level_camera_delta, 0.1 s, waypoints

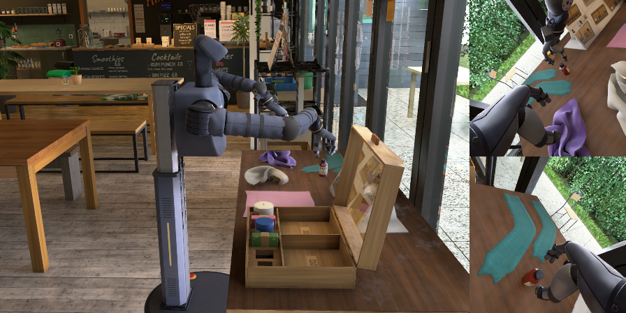R 402 635 2062, 0 100 0, 87 0 48, 56, tips 15 11 124, 24 82 125, 7 82 125, -10 40 67, -22 39 60. L 208 560 2236, 0 100 0, -94 0 33, 60, tips 15 -10 124, 24 -84 125, 6 -84 126, -10 -40 66, -21 -40 59. Base. Camera 743, 0 30 95, 100 2 0

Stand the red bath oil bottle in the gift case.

R500530501500500500491t500506500i500497500m500496500r500500499l501500499 L500500500500500501501t500500500i500500500m500500500r500500500l500500498 B500500501
